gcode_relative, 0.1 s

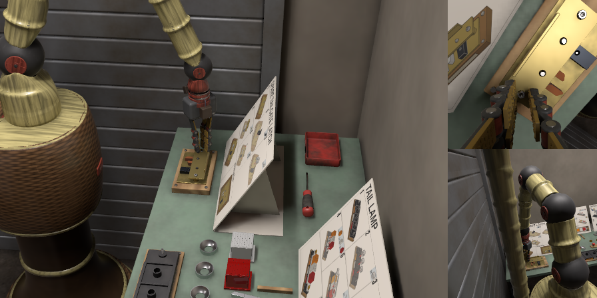R 509 84 65, 1 0 -100, -83 -56 0, 16. Base. Camera 646 -1299 1078, -4 80 -59, 100 5 0

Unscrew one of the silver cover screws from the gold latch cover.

G91 G1 X-0.1 Y0.4 Z-1.4
